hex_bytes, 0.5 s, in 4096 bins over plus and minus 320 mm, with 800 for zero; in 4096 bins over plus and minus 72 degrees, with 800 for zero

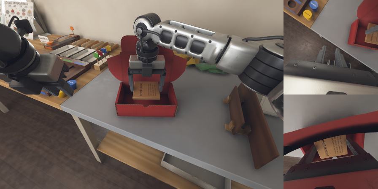R 18 296 381, 1 100 1, 100 -1 -2, 97. L -215 218 264, 2 91 42, 100 0 -5, 30. Base. Head 2 41. Camera 380, 0 66 76, 100 0 0

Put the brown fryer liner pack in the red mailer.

8027FC9678008008002A1800800800800800800BA7800800800800800
